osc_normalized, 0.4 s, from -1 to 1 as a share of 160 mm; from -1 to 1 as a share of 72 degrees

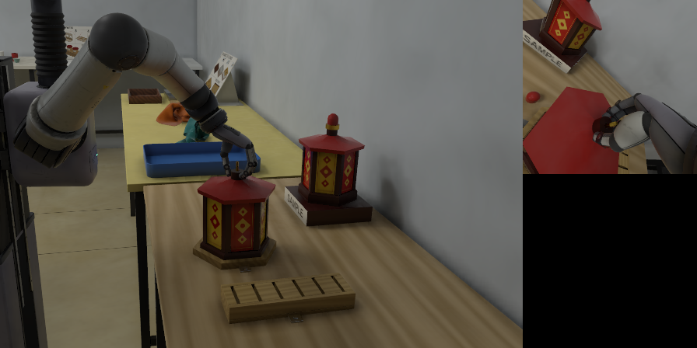R 450 -63 197, 1 -2 -100, 98 -18 1, 22, tips 13 20 105, 18 55 105, 3 54 106, -10 49 102. Base. Camera 343 -1185 564, 13 94 -31, 99 -13 4

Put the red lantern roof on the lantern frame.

[0.001, 0.000, 0.011, 0.000, 0.000, 0.000, 0.35, -0.005, -0.094, 0.016, 0.004, 0.061, 0.013, -0.002, 0.046, 0.012, 0.000, 0.016, 0.000, 0.000, 0.000, 0.000]
